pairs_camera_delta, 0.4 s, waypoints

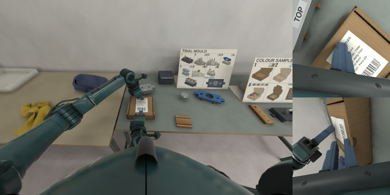R -30 95 550, 2 -43 90, -1 90 43, 13. L -29 3 655, 32 54 78, 42 65 -63, 0. Base. Head 0 46. Camera 537, 0 -70 -72

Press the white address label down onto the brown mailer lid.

R: position x=+47 y=-2 z=-41 rotation rx=+0.0 ry=+0.1 rz=+0.1 grip=+19 | L: position x=+0 y=+3 z=+3 rotation rx=-0.2 ry=-0.1 rz=+0.0 | base forward=+0 left=+0 turn_left=+0.0
